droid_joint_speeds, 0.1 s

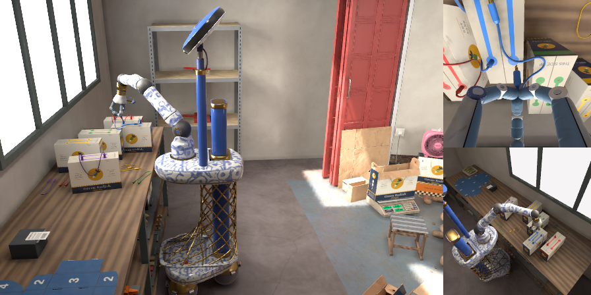R joints 23 41 -42 65 38 76 -120, 504 -399 274, 23 -2 -97, 52 84 11, 2, tips 0 -7 134, 7 6 134, -8 5 130. Torso joints 572. Base. Camera -35 2240 1039, -6 -93 -36, -100 7 -1

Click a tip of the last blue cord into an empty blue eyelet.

[0.07, 0.13, 0.04, -0.16, 0.04, 0.02, 0.03, 1.00, 0.000, 0.000, 0.000, 0.000, 0.000, 0.000, 0.000, 0.000, 0.000, 0.000, 0.000, 0.000, 0.00]
